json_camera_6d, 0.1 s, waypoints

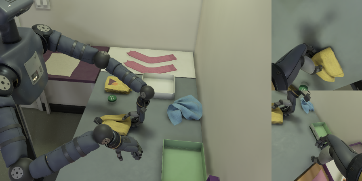R -36 275 1116, -2 80 60, 88 -28 39, 40, tips 15 19 125, 21 74 125, 4 74 125, -13 75 122, -28 77 109. L -46 170 1430, -82 39 41, -56 -70 -45, 37, tips 15 -21 124, 21 -73 125, 4 -72 126, -13 -73 122, -28 -75 109. Base. Camera 1042, 1 -80 -60
{"right": {"position": [-0.036, 0.275, 1.116], "rotation": [-0.475, -0.536, 0.698, 0.880, -0.276, 0.387], "gripper": 0.040, "thumb": [0.015, 0.019, 0.125], "index": [0.021, 0.074, 0.125], "middle": [0.004, 0.074, 0.125], "ring": [-0.013, 0.075, 0.122], "little": [-0.028, 0.077, 0.109]}, "left": {"position": [-0.046, 0.170, 1.430], "rotation": [-0.111, 0.596, -0.795, -0.558, -0.699, -0.446], "gripper": 0.037, "thumb": [0.015, -0.021, 0.124], "index": [0.021, -0.073, 0.125], "middle": [0.004, -0.072, 0.126], "ring": [-0.013, -0.073, 0.122], "little": [-0.028, -0.075, 0.109]}, "base": [0.000, 0.000, 0.000]}

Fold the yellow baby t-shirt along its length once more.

{"right": {"position": [-0.036, 0.275, 1.116], "rotation": [-0.482, -0.534, 0.695, 0.876, -0.279, 0.393], "gripper": 0.041, "thumb": [0.015, 0.019, 0.125], "index": [0.021, 0.074, 0.125], "middle": [0.004, 0.074, 0.125], "ring": [-0.013, 0.075, 0.122], "little": [-0.028, 0.077, 0.109]}, "left": {"position": [-0.043, 0.170, 1.428], "rotation": [-0.111, 0.597, -0.795, -0.566, -0.695, -0.443], "gripper": 0.037, "thumb": [0.015, -0.020, 0.124], "index": [0.021, -0.073, 0.125], "middle": [0.004, -0.072, 0.126], "ring": [-0.013, -0.073, 0.121], "little": [-0.028, -0.075, 0.109]}, "base": [-0.001, 0.000, 0.000]}
